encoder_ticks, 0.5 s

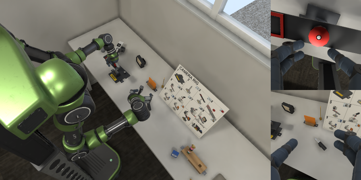R joints 23 -19 120 59 -88 43, 467 -218 1092, 76 14 -64, 18 -98 0, 69, tips 0 -44 146, 12 42 147, -12 42 147. L joints -3 24 60 36 -88 88, 585 145 947, -4 7 -100, -6 -100 -7, 44, tips 0 31 145, 12 -30 146, -12 -30 147. Torso joints 826. Base. Camera -44 -564 2124, 41 33 -85, 62 -78 0
2308,1833,3418,2723,1048,2537,69,0,-44,146,12,42,147,-12,42,147,2018,2324,2733,2455,1044,3049,44,0,31,145,12,-30,146,-12,-30,147,826,0,0,2048

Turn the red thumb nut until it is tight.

2312,1826,3425,2724,1046,2534,70,0,-44,145,12,43,147,-12,43,147,1976,2227,2888,2205,1418,3821,44,0,31,145,12,-30,146,-12,-29,147,826,3,-1,2047
